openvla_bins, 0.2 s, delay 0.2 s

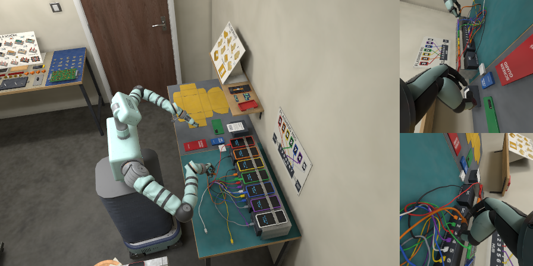R 87 252 1771, 61 67 44, 33 -71 62, 2, tips 15 28 90, 15 49 92, 5 38 53. L -24 -54 2050, 55 33 77, -64 -43 64, 7, tips 15 -25 90, 15 -54 91, 6 -37 62. Base. Camera 1635, -3 -67 -75

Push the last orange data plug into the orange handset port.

144 103 145 127 110 109 0 128 128 128 128 128 128 128 128 128 128 128 128 128 128 128 24 128 128 128 128 128 128 128 128 128 128 128 128
